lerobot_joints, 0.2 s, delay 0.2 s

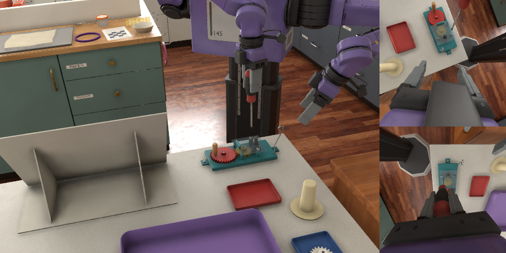R joints 138 -9 64 97 -21 -69 142, 341 128 227, 2 3 -100, 67 74 3, 30. L joints 98 104 77 134 -47 -83 -34, 344 290 171, 6 -49 -87, -99 -12 0, 80. Torso joints 767. Base. Camera 1338 429 730, -76 -39 -52, -43 90 -6
{"right_j1.pos": 137.6, "right_j2.pos": -9.4, "right_j3.pos": 63.6, "right_j4.pos": 97.3, "right_j5.pos": -21.2, "right_j6.pos": -68.5, "right_j7.pos": 141.6, "right_grip.pos": 32, "left_j1.pos": 97.9, "left_j2.pos": 104.4, "left_j3.pos": 76.9, "left_j4.pos": 134.3, "left_j5.pos": -46.7, "left_j6.pos": -83.2, "left_j7.pos": -33.7, "left_grip.pos": 85, "t1.pos": 766.8, "forward.pos": 0.0, "left.pos": 0.0, "turn_left.pos": 0.0}

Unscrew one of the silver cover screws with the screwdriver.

{"right_j1.pos": 136.2, "right_j2.pos": -12.1, "right_j3.pos": 62.6, "right_j4.pos": 95.6, "right_j5.pos": -20.5, "right_j6.pos": -69.4, "right_j7.pos": 143.0, "right_grip.pos": 21, "left_j1.pos": 96.1, "left_j2.pos": 104.3, "left_j3.pos": 78.4, "left_j4.pos": 134.2, "left_j5.pos": -46.6, "left_j6.pos": -82.8, "left_j7.pos": -33.8, "left_grip.pos": 85, "t1.pos": 767.6, "forward.pos": 0.0, "left.pos": 0.0, "turn_left.pos": 0.0}
